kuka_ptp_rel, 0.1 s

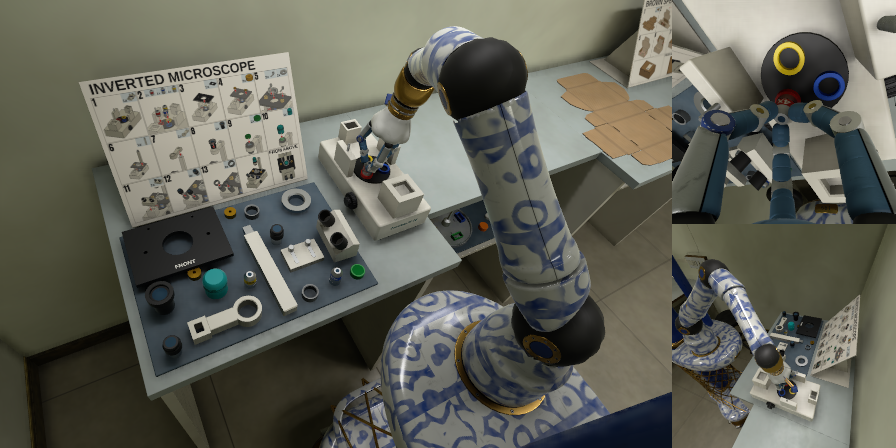R joints -22 42 -45 96 48 60 106, 563 -30 112, 8 19 -98, -84 -52 -17, 14, tips 0 -15 147, 11 7 145, -16 5 148. Torso joints 578. Base. Camera 14 436 754, 50 -37 -78, -44 -89 14

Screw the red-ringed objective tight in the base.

PTP_REL {A1 -1.20, A2 1.21, A3 -2.13, A4 -0.12, A5 1.59, A6 1.07, A7 11.64}
GRIP(0.0)
